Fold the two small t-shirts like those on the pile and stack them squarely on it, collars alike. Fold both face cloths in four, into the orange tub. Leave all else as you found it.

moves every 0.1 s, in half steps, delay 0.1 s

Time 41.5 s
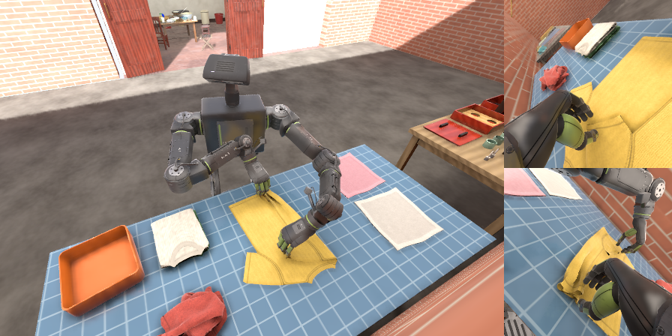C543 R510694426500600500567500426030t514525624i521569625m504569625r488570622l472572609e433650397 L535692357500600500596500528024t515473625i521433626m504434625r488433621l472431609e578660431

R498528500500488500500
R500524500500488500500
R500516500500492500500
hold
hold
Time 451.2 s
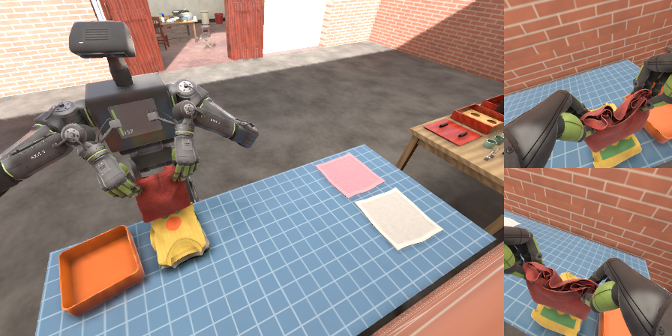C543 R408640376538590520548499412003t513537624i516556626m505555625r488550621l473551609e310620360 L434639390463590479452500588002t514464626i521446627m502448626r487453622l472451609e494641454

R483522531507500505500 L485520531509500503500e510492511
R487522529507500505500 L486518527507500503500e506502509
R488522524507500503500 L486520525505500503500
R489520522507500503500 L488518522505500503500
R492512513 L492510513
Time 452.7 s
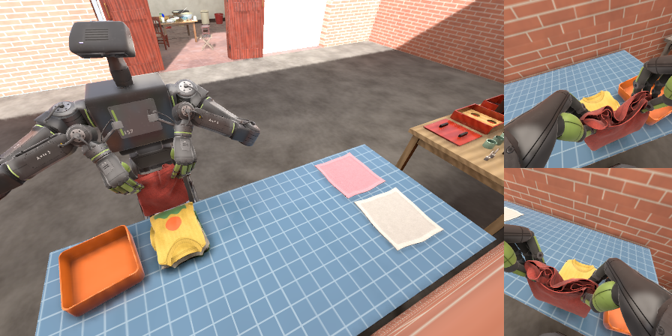C543 R404645384535590526548507412003t513537624i516556626m505555625r488550621l473551609e309622361 L430645397460590485452494587002t514464626i521446627m502448626r487453622l472451609e495641457

hold
R502510498500498502500 L500512502502500502500
R503520495502498502500 L504522499505500503500
R505522491505500503500 L505522495507500503500
R508518485505500503500 L507518491507500503500
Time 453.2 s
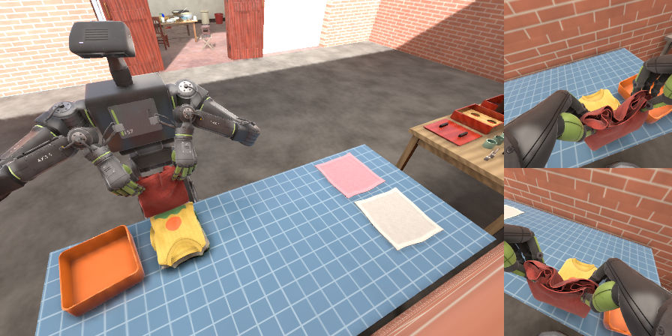C543 R405648383533590528548509413003t513537624i516556626m505555625r488550621l473551609e309624361 L431648397459590487452490587002t514464626i521446627m502448626r487453622l472451609e495643458

R511514480507500503500 L509514482507500503500
R514510475509500505500 L514512475509500505500
R515510471511500506500 L517512471511500506500
R517510467511500506500 L519510466511500506500
R517512469511500506500 L517512469511500506500
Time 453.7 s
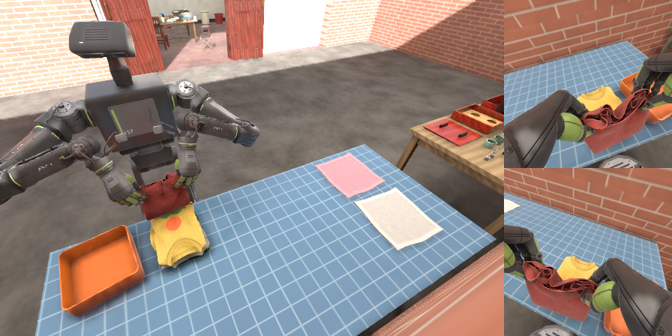C543 R409652376528589535548519414003t513537624i516556626m505555625r488550621l473551609e311625361 L435651390454589496453480586002t514464626i521446627m502448626r487453622l472451609e494644457

R517514471511500506500 L515514471511500504500
R515518469511500506500e512496496 L517518471511500504500
R515518469511500506500e513498496 L517520471511500506500
R517518469511502506500 L515520469511500506500
R517522471511502506500 L515522471511500506500
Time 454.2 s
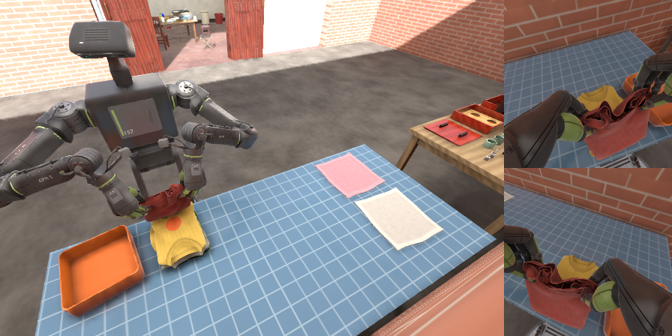C543 R413656368523586545546531417003t513537624i516556626m505555625r488550621l473551609e316626360 L439655382449586505455468583002t514464626i521446627m502448626r487453622l472451609e493644454

R515524469511500506500 L515524471511500506500
R515524471511500504500 L516524473511498506500
R516526473511500504500 L516524473511498504500
R514528473511500506500 L514526475511500504500
R514528475511500506500 L512530476509500507500
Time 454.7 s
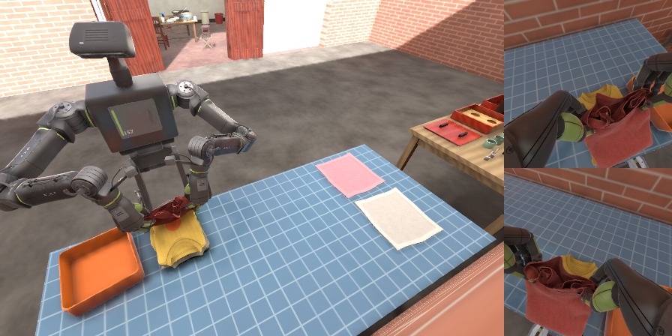C543 R418663360518582554544543421003t513537624i516556626m505555625r488550621l473551609e322628359 L444662374444582514457457579002t514464626i521446627m502448626r487453622l472451609e490645450

R512530476509500507500 L512532478509500507500
R512532478509500505500 L513532480509500505500
R511532478509502505500 L513530480509500505500
R511532480509502505500 L511530480509500505500
R509532482509500505500 L509530482509500505500
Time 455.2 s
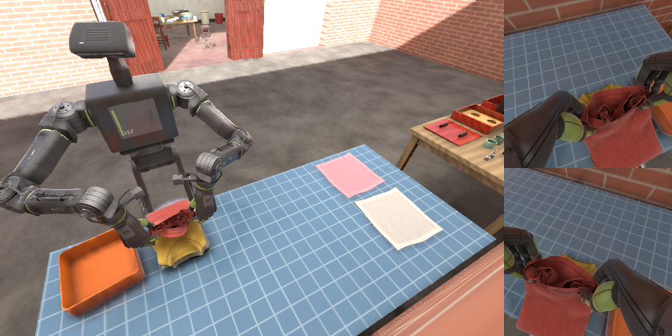C543 R421671353514577562541552425003t513537624i516556626m505555625r488550621l473551609e329631359 L447670368440577522460447575002t514464626i521446627m502448626r487453622l472451609e487646446

R509532482507500505500 L510530484509498503500
R508530485507500505500 L508530487509500503500
R508528487507500505500 L508530487507500503500
R506528487507500503500 L506528489507500503500
R506528489505500503500 L505528491507500503500
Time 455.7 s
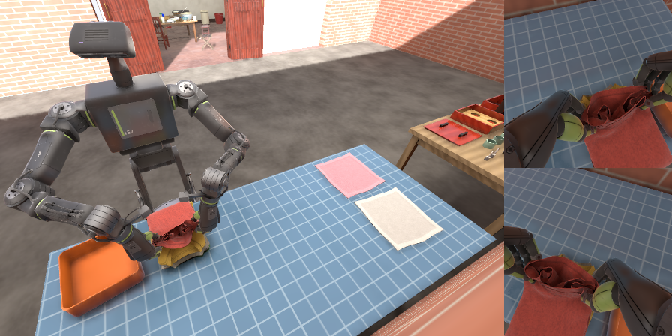C543 R423679349511573567539559429003t513537624i516556626m505555625r488550621l473551609e336634360 L449678364437573527461440570002t514464626i521446627m502448626r487453622l472451609e483647442

R505526491505502503500 L505526491505500503500
R505526493505500503500 L505526493505500503500
R503524493504500501500 L503522495504500501500
R502514498 L501512496
L500504498
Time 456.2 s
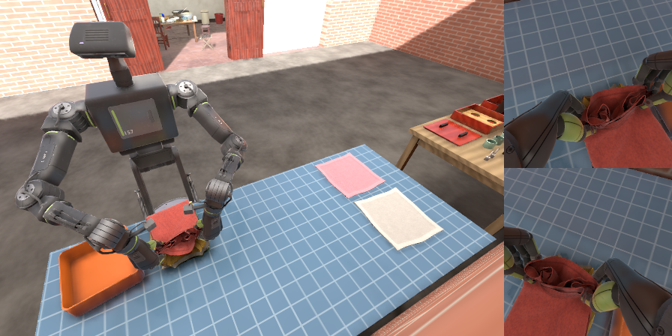C543 R425685347510571570538563432003t513537624i516556626m505555625r488550621l473551609e340636361 L450683362436570530463437568002t514464626i521446627m502448626r487453622l472451609e481648440

hold
hold
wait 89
R500502500
R500502498t505527488i503484493m500495497r499502500l499503500 L500502500t504468486i499517493m502507496r500497500l500497500
Rt503510496i504496498m499503500r499508501l498509501 Lt502487494i500503497m501496498r500490500l499489501
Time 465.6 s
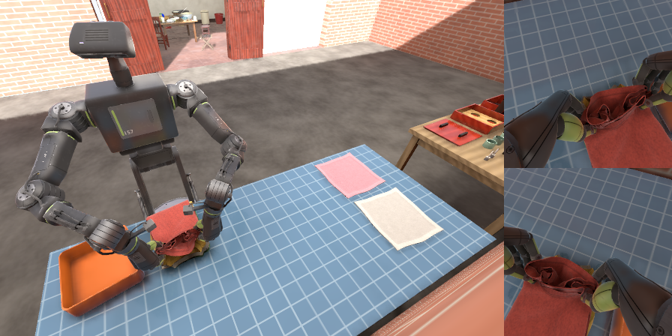C543 R425685347510571570538562432003t513537624i517556626m505555625r488550621l473551609e340636361 L450683361436570530463437568002t514464626i521446627m503448626r487453622l472451609e481647439

R500502500502500502500t502493500i503508500m499507500r500515500l499516501 L500500500t501505498i500490499m501486500r500479502l499483500
R500502500t501489500i502511500m500511501r501512500l500513500 L500500500t500511499i499487499m501487499r500486500l500482500
R500502498t501487500i501511499m500510500r501508499 L500500498t500513500i499488499m501489500r501493499l501489499
Rt500492500m500506500r500505500l501505499 L500500498t500508500i500493499m501496499r500496498
R502500500t500498500i501502500m500501500 L500502500500498500500t500502500i500499500m500499500
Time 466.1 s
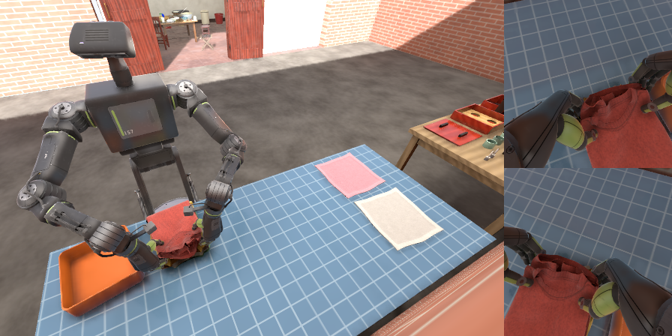C543 R425685346509570571537564432028t515525624i521568625m504568625r488566621l472567609e341636362 L451683361436570530463437568028t515475624i521431625m504432625r488435622l472431609e480647439

R502502498 L502504498r500497500
R503504495i500498500 L503504495t500499500
R503504495t500501500i500499500 L503502495
R503504495 L503504495
R503504493 L503504493
